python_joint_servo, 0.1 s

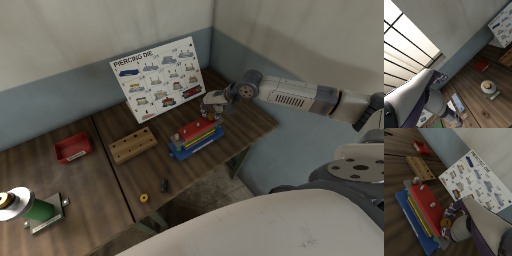R joints 40 71 -55 113 70 -46 3, 502 -285 990, 2 1 -100, 81 59 2, 19, tips 15 29 124, 24 61 126, 6 64 125, -10 40 62, -21 40 56. L joints -1 86 58 103 92 -110 11, 358 515 1379, 0 0 -100, -100 0 0, 96, tips 15 12 123, 21 -106 124, 4 -106 125, -13 -107 122, -28 -104 102. Torso joints 811. Base. Head -24 53. Camera 118 -29 1514, 55 -24 -80, -41 -91 0
right.servo_j([0.702, 1.238, -0.956, 1.969, 1.215, -0.803, 0.044])
right.gripper.move(0.019)
right.move_thumb(0.015, 0.029, 0.124)
right.move_index(0.024, 0.061, 0.126)
right.move_middle(0.006, 0.064, 0.125)
right.move_ring(-0.010, 0.040, 0.062)
right.move_little(-0.021, 0.040, 0.056)
left.servo_j([-0.011, 1.507, 1.006, 1.799, 1.601, -1.921, 0.185])
left.gripper.move(0.096)
left.move_thumb(0.015, 0.012, 0.123)
left.move_index(0.021, -0.106, 0.124)
left.move_middle(0.004, -0.106, 0.125)
left.move_ring(-0.013, -0.107, 0.122)
left.move_little(-0.028, -0.104, 0.102)
torso.move(0.811)
base.move(0.000, 0.000, 0.000)
head.move(-0.420, 0.929)

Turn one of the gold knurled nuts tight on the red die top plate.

right.servo_j([0.577, 1.188, -0.841, 2.089, 0.782, -0.985, 0.684])
right.gripper.move(0.004)
right.move_thumb(0.017, 0.042, 0.120)
right.move_index(0.022, 0.053, 0.123)
right.move_middle(0.006, 0.057, 0.123)
right.move_ring(-0.010, 0.040, 0.059)
right.move_little(-0.021, 0.040, 0.055)
left.servo_j([-0.011, 1.510, 1.006, 1.797, 1.603, -1.921, 0.186])
torso.move(0.810)
